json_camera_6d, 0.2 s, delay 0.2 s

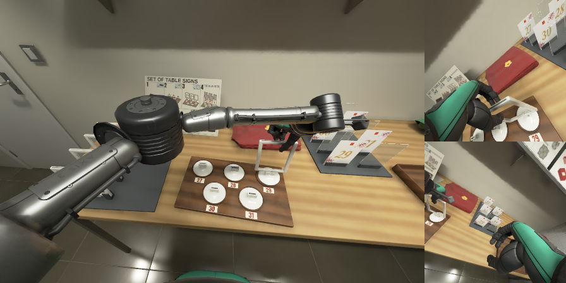R 487 10 151, 0 72 69, 28 -66 69, 22, tips 15 28 124, 24 65 125, 6 65 125, -10 40 66, -21 39 59. L 231 10 512, -7 70 71, -4 71 -70, 20, tips 15 -29 125, 24 -64 125, 6 -64 125, -10 -40 66, -21 -39 59. Base. Head 4 41. Camera 566, 0 -73 -68
{"right": {"position": [0.487, 0.010, 0.151], "rotation": [-0.959, -0.195, 0.207, 0.285, -0.661, 0.695], "gripper": 0.022, "thumb": [0.015, 0.028, 0.124], "index": [0.024, 0.065, 0.125], "middle": [0.006, 0.065, 0.125], "ring": [-0.010, 0.040, 0.066], "little": [-0.021, 0.039, 0.059]}, "left": {"position": [0.231, 0.010, 0.512], "rotation": [0.997, 0.076, 0.024, -0.037, 0.709, -0.705], "gripper": 0.020, "thumb": [0.015, -0.029, 0.125], "index": [0.024, -0.064, 0.125], "middle": [0.006, -0.064, 0.125], "ring": [-0.010, -0.040, 0.066], "little": [-0.021, -0.039, 0.059]}, "base": [0.000, 0.000, 0.000], "head": [0.076, 0.719]}

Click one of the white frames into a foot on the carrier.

{"right": {"position": [0.487, 0.010, 0.151], "rotation": [-0.959, -0.195, 0.208, 0.285, -0.661, 0.694], "gripper": 0.022, "thumb": [0.015, 0.028, 0.124], "index": [0.024, 0.065, 0.126], "middle": [0.006, 0.066, 0.125], "ring": [-0.010, 0.040, 0.066], "little": [-0.021, 0.039, 0.059]}, "left": {"position": [0.230, 0.001, 0.503], "rotation": [0.985, 0.122, -0.118, -0.170, 0.719, -0.674], "gripper": 0.020, "thumb": [0.015, -0.030, 0.124], "index": [0.024, -0.064, 0.125], "middle": [0.006, -0.064, 0.125], "ring": [-0.010, -0.040, 0.066], "little": [-0.021, -0.039, 0.059]}, "base": [0.000, 0.000, 0.000], "head": [0.076, 0.719]}
